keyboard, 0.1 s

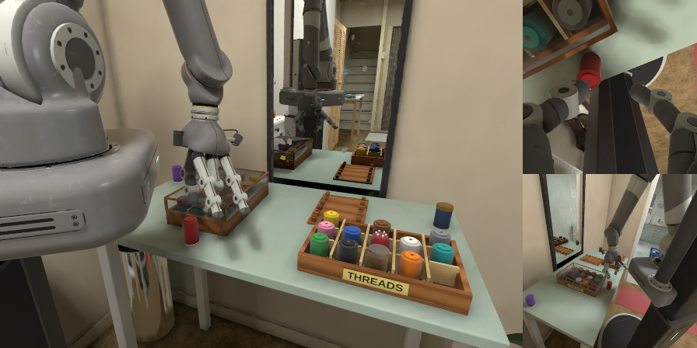R -139 262 595, -10 98 -15, 63 -5 -78, 45, tips 0 -35 176, 30 125 157, 0 33 178, -30 124 157. Base. Camera 375, 0 32 95, 100 1 0

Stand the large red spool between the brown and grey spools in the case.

> a8 f1 w3
